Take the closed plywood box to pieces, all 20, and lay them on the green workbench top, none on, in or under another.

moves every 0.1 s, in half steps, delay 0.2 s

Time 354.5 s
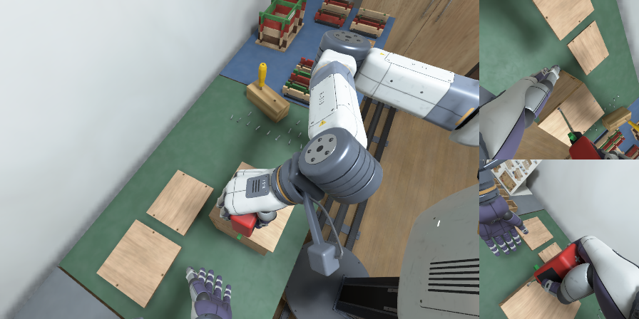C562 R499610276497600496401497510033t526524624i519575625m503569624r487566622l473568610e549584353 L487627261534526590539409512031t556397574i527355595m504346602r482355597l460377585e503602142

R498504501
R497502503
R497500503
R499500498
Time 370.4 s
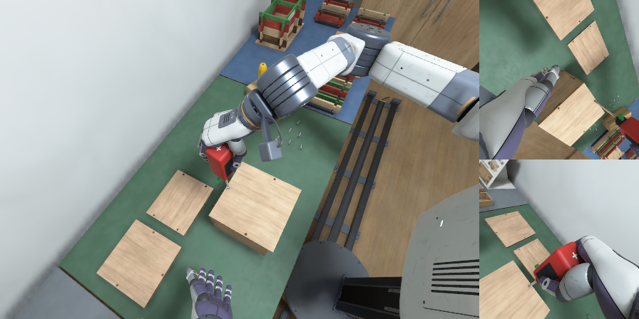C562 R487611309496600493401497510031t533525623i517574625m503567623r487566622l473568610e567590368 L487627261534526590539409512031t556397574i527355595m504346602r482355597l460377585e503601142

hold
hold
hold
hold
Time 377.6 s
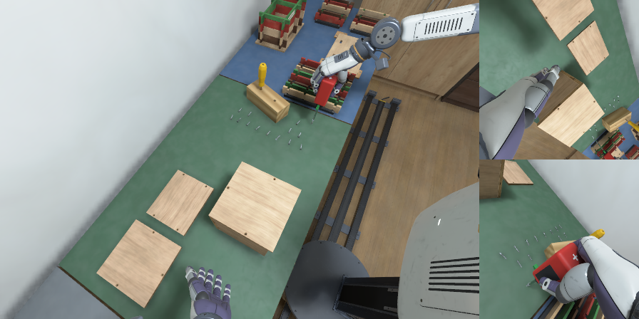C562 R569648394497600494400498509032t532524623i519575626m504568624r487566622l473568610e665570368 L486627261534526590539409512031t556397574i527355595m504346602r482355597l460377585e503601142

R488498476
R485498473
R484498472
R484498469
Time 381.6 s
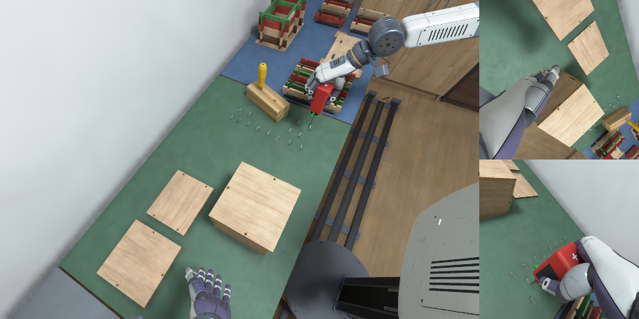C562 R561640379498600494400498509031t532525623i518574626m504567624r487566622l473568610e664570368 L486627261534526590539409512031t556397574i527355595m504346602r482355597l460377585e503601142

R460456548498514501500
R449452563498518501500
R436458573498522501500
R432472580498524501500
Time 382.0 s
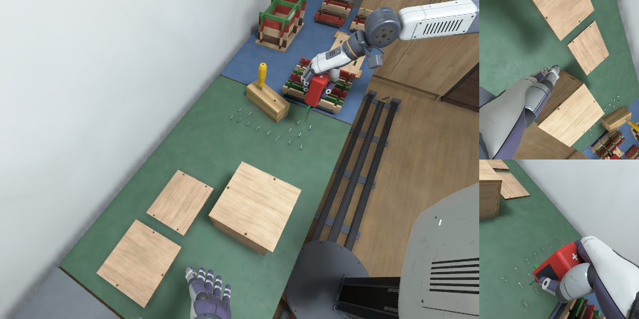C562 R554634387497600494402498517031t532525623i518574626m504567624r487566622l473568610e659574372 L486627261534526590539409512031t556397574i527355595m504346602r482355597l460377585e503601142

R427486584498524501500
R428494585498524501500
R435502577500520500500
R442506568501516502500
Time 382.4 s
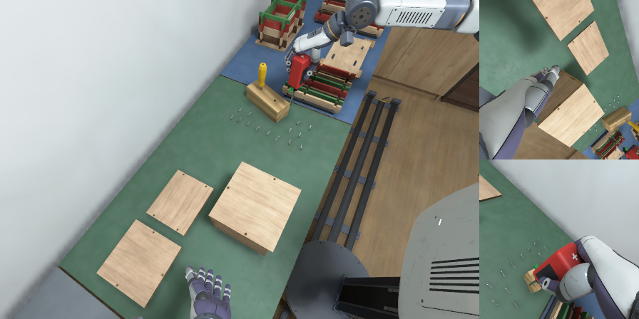C562 R541630402495600493405498532031t532525623i518574626m504567624r487566622l473568610e646582378 L486627261534526590539409512031t556397574i527355595m504346602r482355597l460377585e503601142

R455512552501510502500
R469514537
R484510519t494536485
R495502507
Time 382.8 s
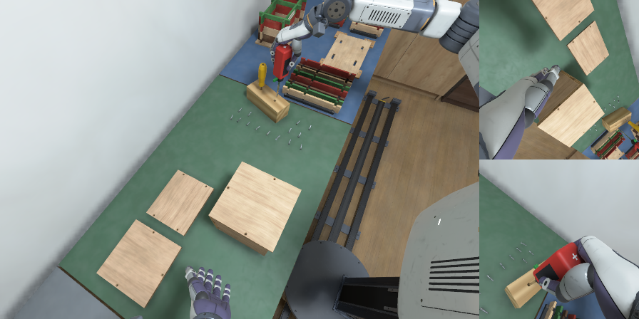C562 R532633413494600493408498540031t532525623i518574626m504567624r487566622l473568610e635588381 L486627261534526590539409512031t556397574i527355595m504346602r482355597l460377585e503601142

hold
hold
hold
hold
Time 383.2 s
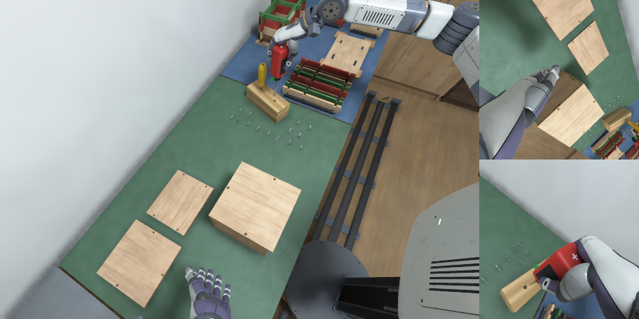C562 R531633414494600494408497540032t532525623i518575626m504568624r487566622l473568610e634589381 L486627261534526590539409512031t556397574i527355595m504346602r482355597l460377585e503601142

R502506493
R504512489
R505518488
R502518490
R500520494
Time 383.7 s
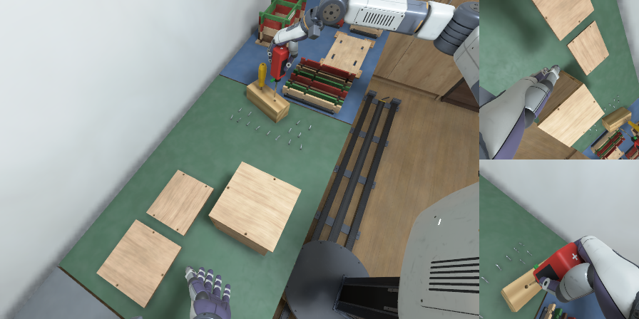C562 R531635413494600494408497540032t532525623i518575626m504568624r487566622l473568610e635589381 L486627261534526590539409512031t556397574i527355595m504346602r482355597l460377585e503601142

R500520497
R500526500
R500536500
R500546500
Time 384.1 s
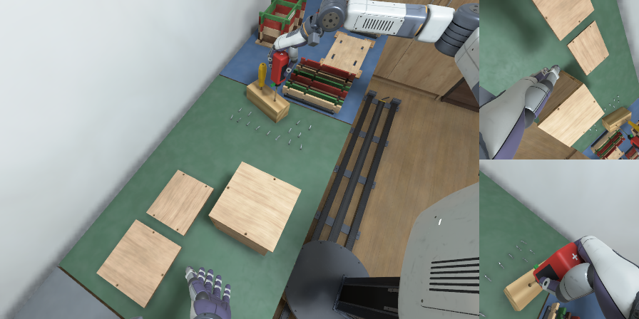C562 R532640412494600494408497540032t532525623i518575626m504568624r487566622l473568610e635590381 L486627261534526590539409512031t556397574i527355595m504346602r482355597l460377585e503601142

R502568499
R501584502499500496500t489537485i502475493m500493498
R495570507
R500530503
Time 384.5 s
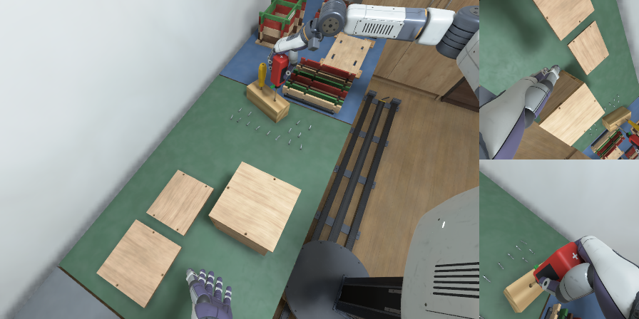C562 R532649412494600494408497540032t530524623i518575625m504568624r487566622l473568610e634592381 L486627261534526590539409512031t556397574i527355595m504346602r482355597l460377585e503601142

hold
Rt497538484m501489496
R498500501
hold
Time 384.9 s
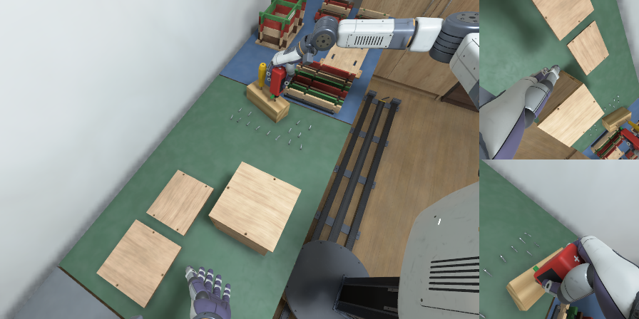C562 R532653412495600493408498540034t524524624i519575626m503570625r487566622l473568610e634593381 L487627261534526590539409512031t556397574i527355595m504346602r482355597l460377585e503601142

Rt501538484
R502498499
hold
hold
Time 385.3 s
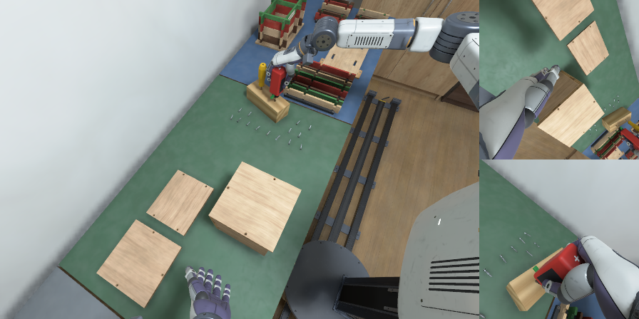C562 R532653412495600493408498540034t526524624i519575626m504570625r487566622l473568610e634593381 L486627261534526590539409512031t556397574i527355595m504346602r482355597l460377585e503601142

Rt500538484
R500500500t500533488i501478495m500490497
Rt500514497i500491499m500496499
Rt499499500i500501500m500501500r500501500l500501500
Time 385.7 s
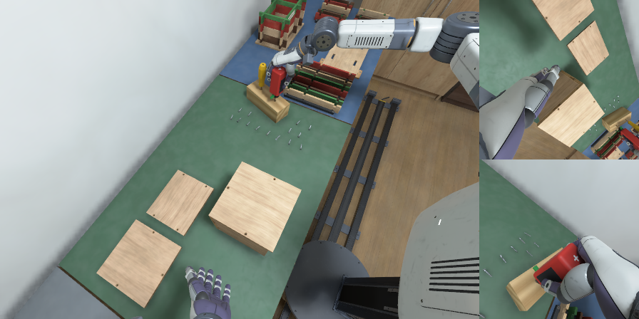C562 R532653412495600494408498540033t528524624i519575626m504569625r487566622l473568610e634593381 L486627261534526590539409512031t556397574i527355595m504346602r482355597l460377585e503601142

Rt498497500i500503500m500504500r500503500l500503500
Rt499496500i500505500m500505500r500505500l500505500
Rt494485500i501513499m500515500r500516500l500518500
Rt491485500i501514499r500517500l500518500
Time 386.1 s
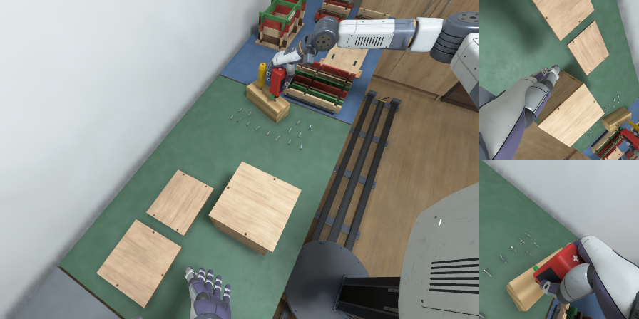C562 R532653412494600494408497540039t528521624i519577626m503572625r487568622l473570610e634593381 L486627261534526590539409512031t556397574i527355595m504346602r482355597l460377585e503601142

Rt491490500i501506499m501509500r500513500
Rt494498500i501498500
Rt496501500
hold
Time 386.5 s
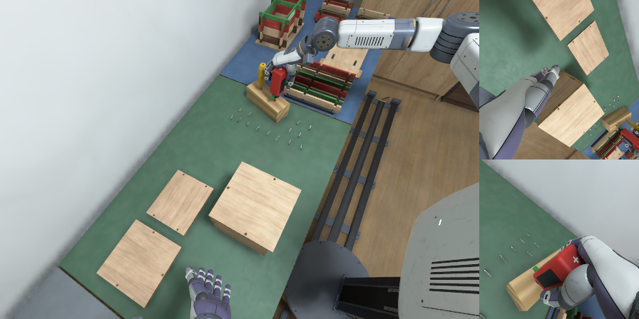C562 R532653412494600494408497540066t518506624i520589625m504585625r487585622l473589609e634593381 L486627261534526590539409512031t556397574i527355595m504346602r482355597l460377585e503601142

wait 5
R500498500
R500482500
R500460500
R500436500
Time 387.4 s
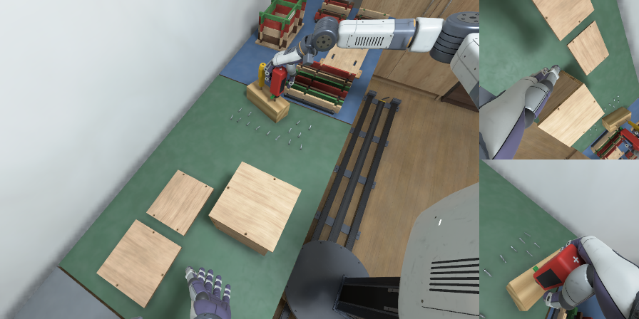C562 R532653412494600494408497540063t516508624i521586625m504586625r487586622l473589609e634593381 L486627261534526590539409512031t556397574i527355595m504346602r482355597l460377585e503601142

R499424498
R499410496500502500500
R498400491497504500500
R495416473487510498500
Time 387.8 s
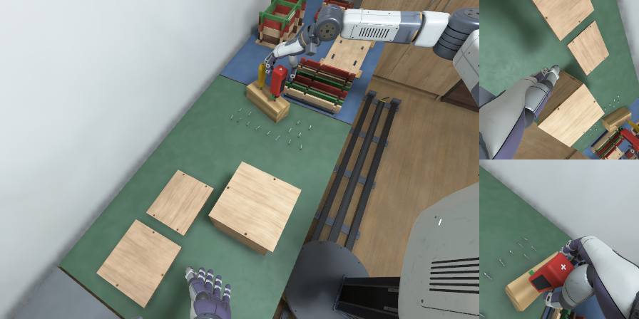C562 R532641412494600494408497540063t516508624i521586625m504586625r487586622l473589609e635590381 L486627261534526590539409512031t556397574i527355595m504346602r482355597l460377585e503601142

R491450450476518497500
R489482433470524496500 L508494512
R488496428469528495500 L517488525
R491502428469528495500 L529478543
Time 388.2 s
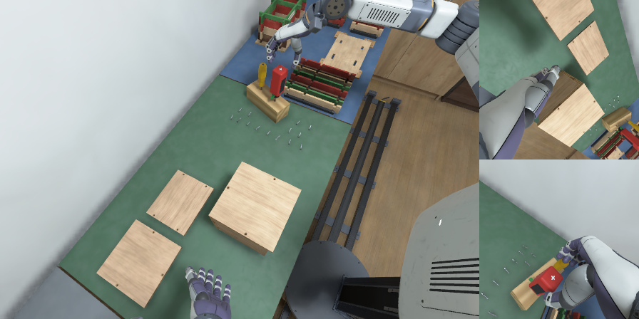C562 R531628406495599485412503548063t516508624i521586625m504586625r487586622l473589609e634588381 L486627261534526590539409512031t556397574i527355595m504346602r482355597l460377585e503601142

R491504428468528496500 L536474554
R491502428468528496500 L534476552
R490502430468526496500 L527482540
R490502427468526496500 L517488523
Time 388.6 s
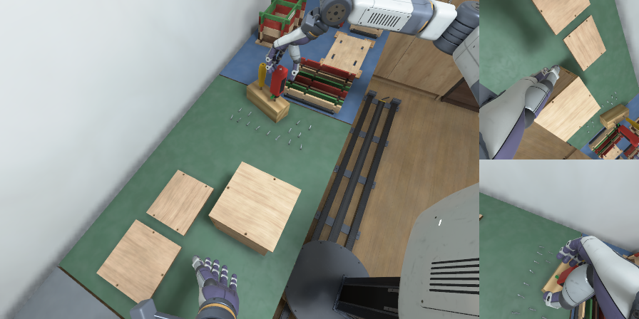C562 R529627391493594466422516561063t516508624i521586625m504586625r487586622l473589609e633589381 L492623269534526590539409512031t556397574i527355595m504346602r482355597l460377585e498607151

R490502427468526496500e491496502 L508494509
R491502428469528495500e491496502
R491500428469528495500e493504501
R493500427468528496500e494508500
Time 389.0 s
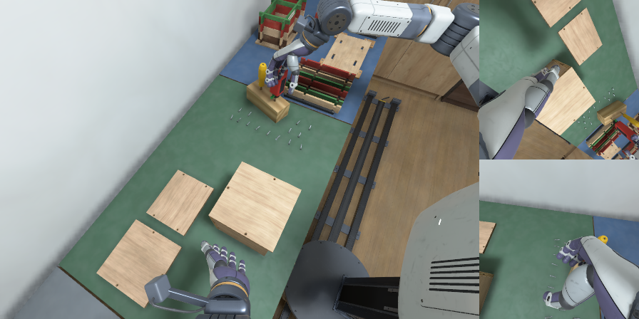C562 R526627375487584447436533569063t516508624i521586625m504586625r487586622l473589609e632589382 L495621273534526590539409512031t556397574i527355595m504346602r482355597l460377585e496609155

R493498427468526496500
R493496427468528496500
R491494426468526496500
R491494426468528496500
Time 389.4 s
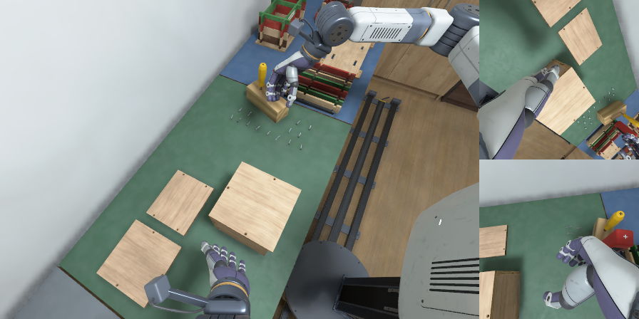C562 R525627362479574436448548571063t516508624i521586625m504586625r487586622l473589609e631590382 L495621273534526590539409512031t556397574i527355595m504346602r482355597l460377585e496609154

R491494426468526496500
R493496427468528493500
R494494426466526495500
R494494426468528496500
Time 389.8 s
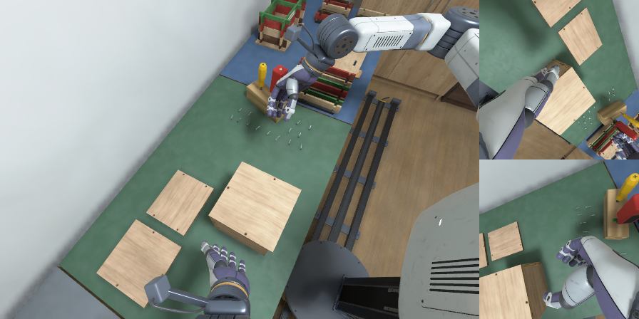C562 R523625348468560426462563568063t516508624i521586625m504586625r487586622l473589609e629592382 L495621273534526590539409512031t556397574i527355595m504346602r482355597l460377585e496609154

R493494424468528496500
R493496424469528495500
R493496424469526495500
R493494427470526496500
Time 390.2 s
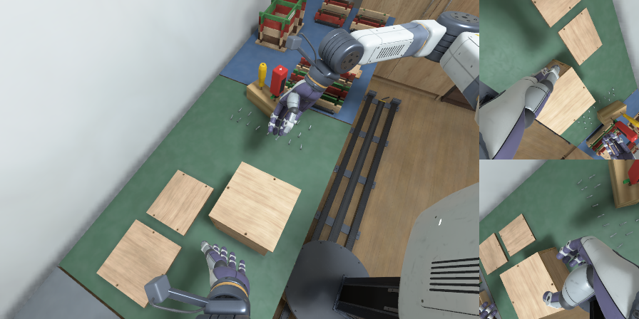C562 R521624333456545422476578558063t516508624i521586625m504586625r487586622l473589609e626595382 L495621273534526590539409512031t556397574i527355595m504346602r482355597l460377585e496609154

R492494430470526496500e476514500
R494496441476520497500
R496496456482516497500
R498498476489508499500
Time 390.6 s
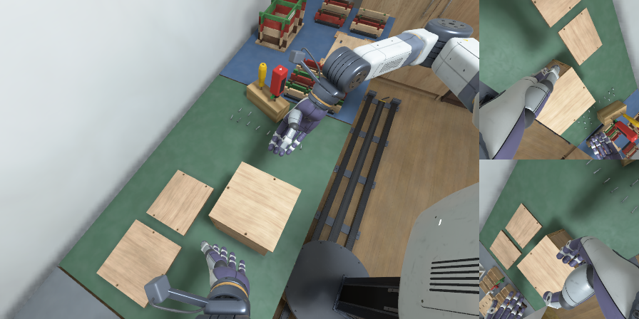C562 R519622320444531423487588545063t516508624i521586625m504586625r487586622l473589609e622598382 L495621273534526590539409512031t556397574i527355595m504346602r482355597l460377585e496609154

R499500490494504500500
hold
hold
hold
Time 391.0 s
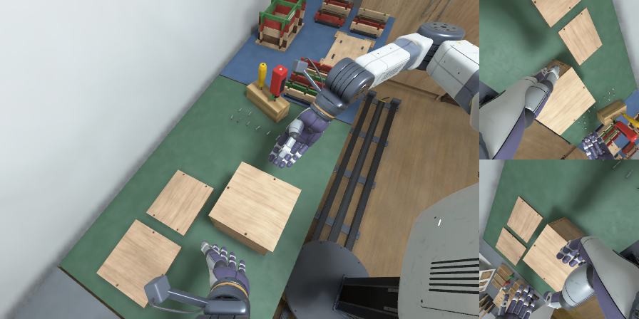C562 R519622315440526425490591540063t516508624i521586625m504586625r487586622l473589609e621599381 L495621273534526590539409512031t556397574i527355595m504346602r482355597l460377585e496609154

Rt502501501i501502500
Rt525515500i501515498m500508501r500503500
Rt549539489i503530492m500525501r499512499l498504498
Rt551561471i504545480m500548491r497534494l494515493
Rt524571457i504537478m500551481r496550480l490527484
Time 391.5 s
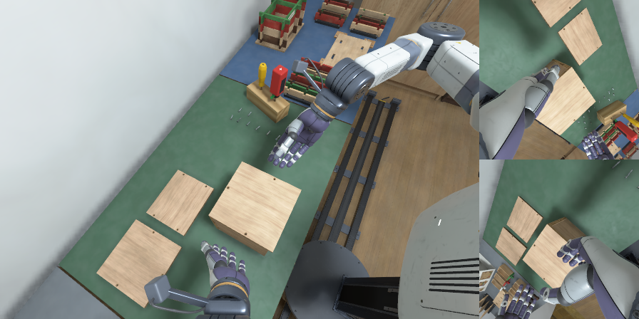C562 R519622315440526425490591540062t543523624i522602623m504597626r487591622l472589609e621599381 L495621273534526590539409512031t556397574i527355595m504346602r482355597l460377585e496609154

Rt489561460i503520485m500538478r496541478l489531477
Rt481536475i501508492m500516488r498521484l493519484
Rt488513491i501506494m500508493r499508492
Rt495503499l499502497
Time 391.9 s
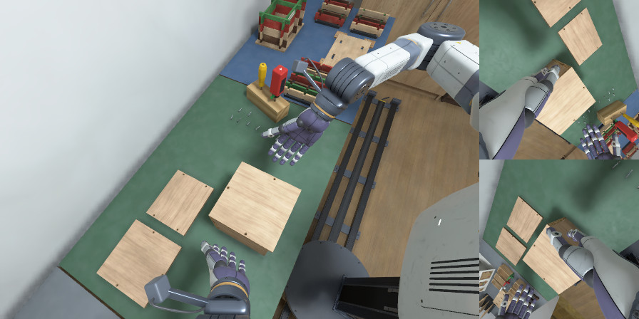C562 R519622315440526425490591540029t561600576i526639602m504650605r483642601l461620589e621599381 L495621273534526590539409512031t556397574i527355595m504346602r482355597l460377585e496609154

R497504497t497501500l500500499 L503506503
R494516490t498501501 L507518515
R487528482l499503497 L515530527
R483536475t500501500l499504496 L520536536
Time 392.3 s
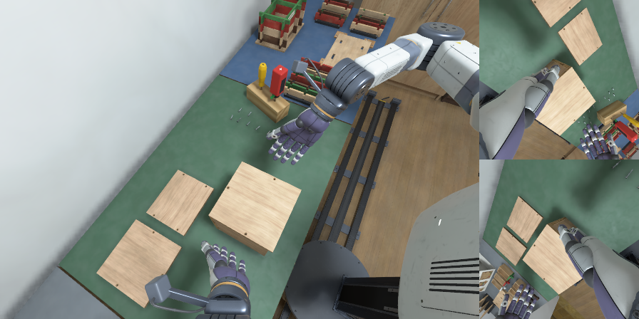C562 R518623314440526425490591540030t556603575i527643597m504654602r482645597l461618591e620600381 L496623275534526590539409512031t556397574i527355595m504346602r482355597l460377585e496610155

R482532473 L521534537
R484522472t500500499l500502497 L520524536
R486510475t499500500l500502497 L518512530
R489504478l500501498 L514502525
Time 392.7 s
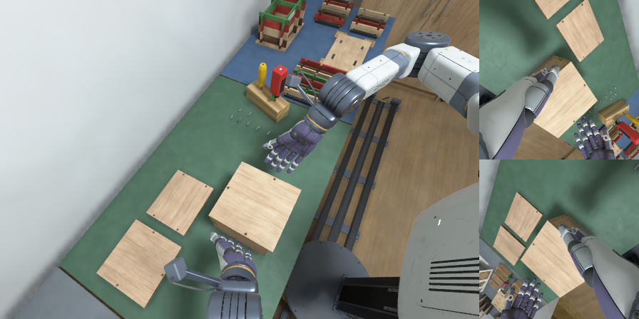C562 R515628310440526424490591540029t555604574i527643597m504654602r482645597l460622587e615605380 L499629281534526590539409512031t556397574i527355595m504346602r482355597l460377585e495617162

R489500481 L511500519
R487500482 L510498518
R488498484m500496503 L509500516r500500499
Rm500496504 L508498512
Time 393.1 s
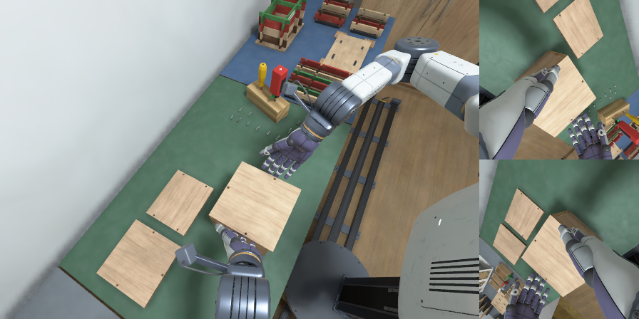C562 R513629306440527425491591540031t555604575i527643597m504655600r482646596l460623585e610607379 L501629285534527590539409512032t556397574i527355595m504345600r483354596l460377585e494619167

R496494493m500497503r500497503 L505496509r499503503
R499486493r500497504 L505488506r499502503
R499476493r500496505 L504478505m500504505
R498468494 L505466503m500505506r500503504
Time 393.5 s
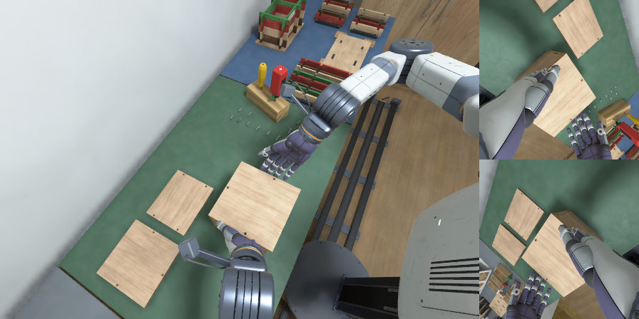C562 R512628305440528425492591541031t555604575i527643597m504656598r482648594l460623585e608607379 L501629286533528590539409514033t556397574i527355595m504343597r482352593l460377585e493619169

R498466494m501496505 L504464502m500506507r500505506
R498472494m501495506 L504472505m500507508r500506507
R498482494r500495506 L504484505m500508509r500506507
Rm500494507r500494507 L504492505m500508509r500506507
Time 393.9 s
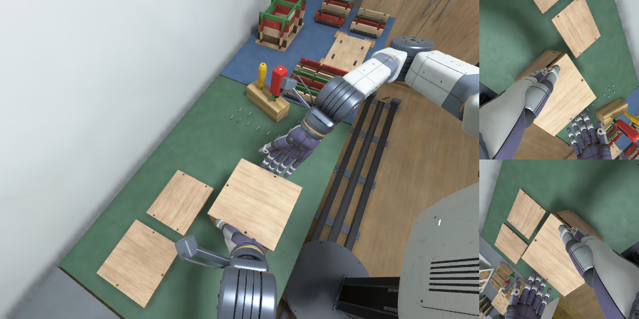C562 R512623305440529425492591541031t555604575i527643597m504656598r482648594l460623585e606605379 L501623286533528590540409514032t556397574i527355595m504344598r482353594l460377585e491617170

Lm500508509r500507508
R499496493m500493508r500493507 Lm500508509
Rr500493508 Lm500509509r500507508
Rm500492509r500492509 L505498506m500509509
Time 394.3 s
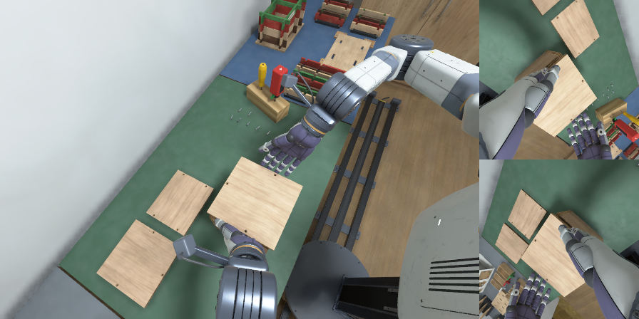C562 R512623305440529425492591542031t555604575i527643597m504656598r482647595l460623585e606605379 L501622286533529590540409514032t556397574i527355595m504345600r482354596l460377585e491617170

Rm500492509
Rm500491510r500491509 Lm500508509
Rm500491510r500491509 Lm500509509r500507507
Lm500508509
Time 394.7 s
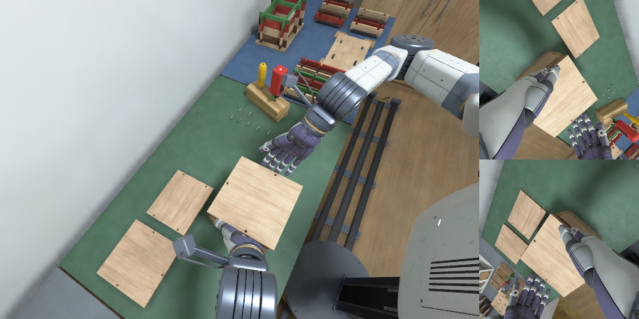C562 R513623306440529426492590542030t555604575i527643597m504655600r482646596l460623585e606605379 L501622285533529590540410515031t556397574i527355595m504346601r482355597l460377585e491617171

Rm500491509r500492509 Lm500509509
hold
Rm500491509 Lr501506507
hold
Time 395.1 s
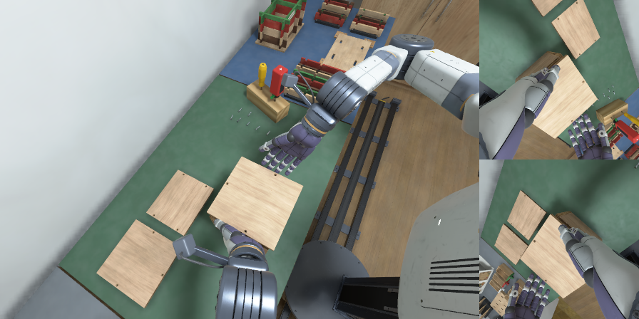C562 R513623306440530426493590542030t555604575i527643597m504654601r482645597l460623585e606605379 L501623285533530590540410515031t556397574i527355595m504347602r482355597l460377585e490617171

R490496501 L500498518
R476496521 L487498540r500506506
R458496549r501493507 L469498569m499509509r500505506
R442496574e505490503 L453498593r500506506e480508581
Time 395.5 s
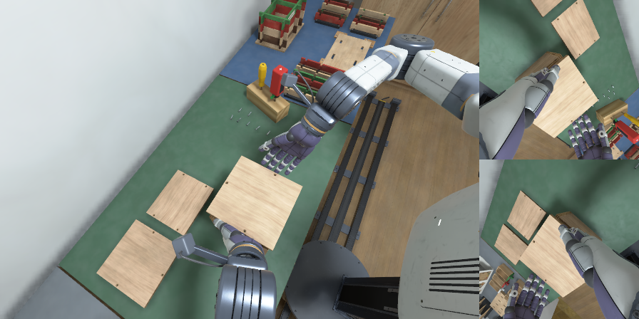C562 R511622308440530426493590543030t555604575i527643597m504653602r482645598l460623585e606604380 L500623287533530590540410515031t556397574i527355595m505347601r483355597l460377585e490617173

R431496591e496490501 L442496608m499509510r500507507
R428496597e490494501 L439496613r500508508
R428498597e479500497 L440498615r500507507
R428496597m500492509 L439496616
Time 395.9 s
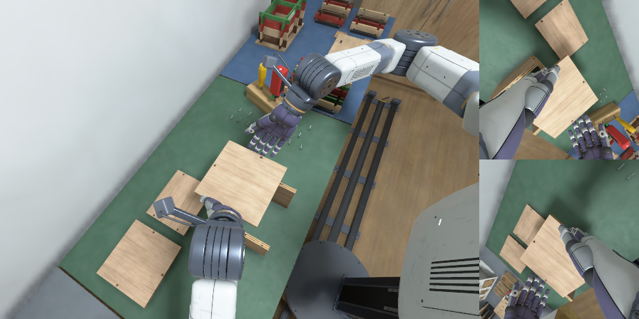C562 R500622325440530426493590542030t555604575i527643597m505653602r483645598l460623585e606602380 L489623304534530589540410515031t556397574i527355595m504346602r482355597l460377585e485617189

R426496595 L438496614
R425496596 L436496616
R428508591m500492508 L441510612m500508509r500506506
R434530583m500493508r500493506 L447532604
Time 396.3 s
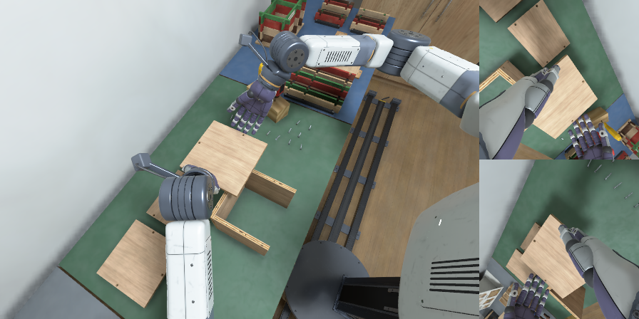C562 R486622347440530425493590542030t555604575i527643597m505654602r483644598l460623585e599602379 L474623326534530589540410515031t556397574i527355595m504346602r482356598l460377585e484615209

R447560567 L458562586m500509509
R458588549m500492508 L469588569m500512511
R465608536m500488511 L479606555e529530546
R468614527m500489510r499495506 L484614548m500508507e531530545
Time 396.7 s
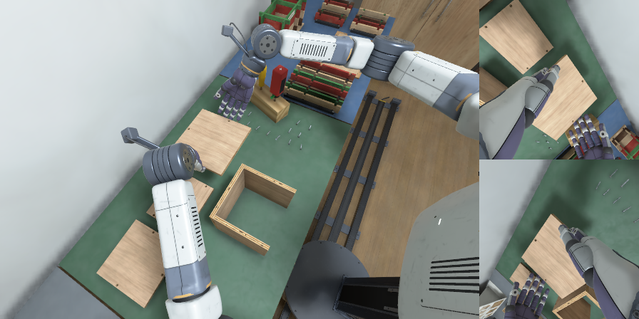C562 R478632360440530425492590542030t555604575i527643597m504654602r483644598l460623585e591605376 L466633339534530589540410515031t556397574i527355595m504347603r482356598l460377585e487615224

R470612526m500493507 L484612546
R470610523r500495506 L485610544
R474596519 L490594540m500508509
R481576509e464524470 L496576530m500509509r500505505
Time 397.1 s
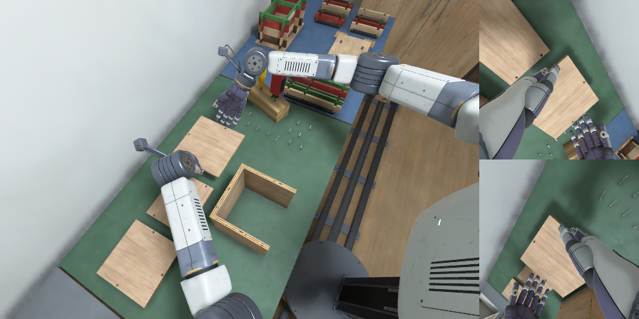C562 R472656369440529425492591542029t555604575i527643597m504653602r482644598l460623585e585613370 L461657347534529589540409514030t556397574i527355595m504347602r482356598l460377585e492619233

R489554499m500493507 L501554520m500508508
R491542492 L506542513m500507508
R494530490r500495505 L508530512m500507507
R492516488m500494506 Lm500507507
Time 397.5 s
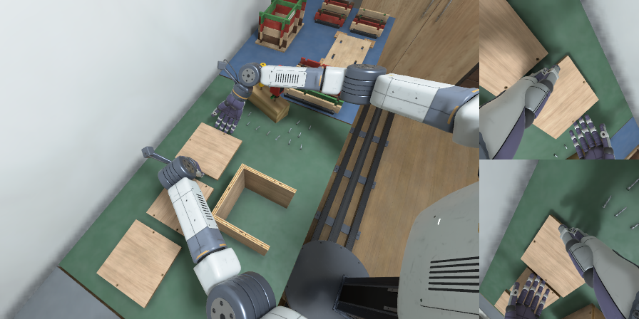C562 R471667371440529425492591542029t555604575i527643597m504653602r482644598l460623585e579616366 L459667349534529590540409514031t556397574i527355595m504347603r482356598l460377585e497620240

Lr501505505
Lm500506506
hold
R493502492r500496504 L507504508m499505505
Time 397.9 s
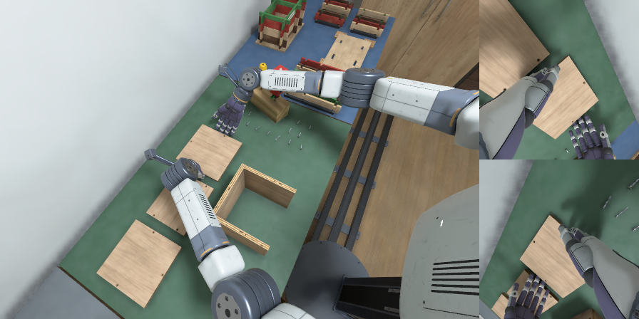C562 R471668371440530426492590542029t555604575i527643597m505652603r482644598l460623585e579617365 L459669349533530590541410515030t556397574i527355595m505348603r483357599l460377585e498620241

R501502504m499495506 L499504496r500504504
R510496518 L491498481
R511476522m499496504 L488476476
R513448521m500496504r500501499 L489448478m499502502r499499500
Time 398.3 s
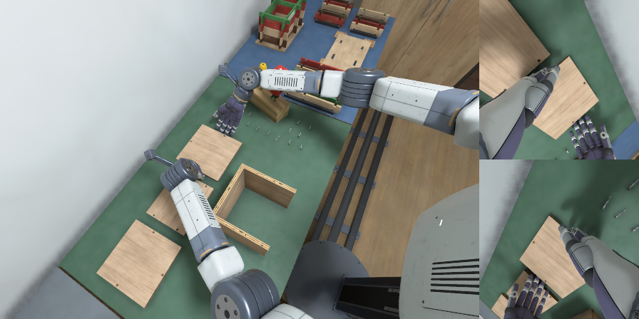C562 R472668373440528425492591541027t555604575i527643597m504649607r482641602l460623585e579617365 L458669348534528590540409514028t556397574i527355595m504351607r483360602l460377585e497621239

R512420516m500503496r500504496 L490420482m500496497r499496496
R512410516m501506494r500504496 L490410482m500495495r500496496e468474466
R509422513 L493424485m500496495r500497497
R505444512m500503497r500501499 L494448490m500500499
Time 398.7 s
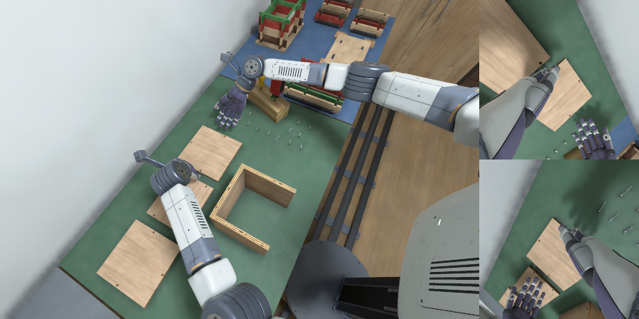C562 R474656375440527425491591540028t555604575i527643597m504651605r482644599l460623585e583613370 L457656344534526590539409512030t556397574i527355595m504348604r482357599l460377585e493619232

R502472506 L496474495m500501500
L497488497m500497496
hold
L500500500
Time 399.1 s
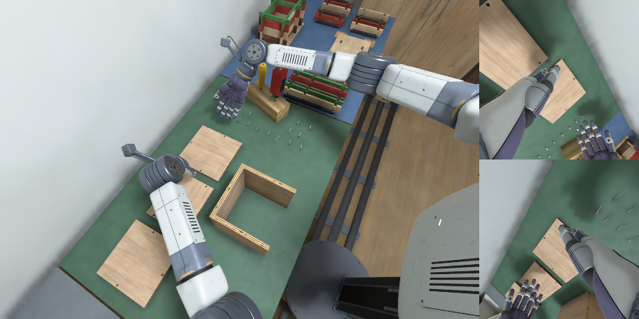C562 R475648377440527425491591540030t555604575i527643597m504654602r482645598l460623585e584610371 L456649343534526590539409512029t556397574i527355595m504351608r482355598l460377585e490617230

hold
Lm500496495
Rt504498501i500499502
Rt519481511i498491510m500493506r500498502
Rt522453530i496482517m500483515r502489510l502497504 Lm500501500
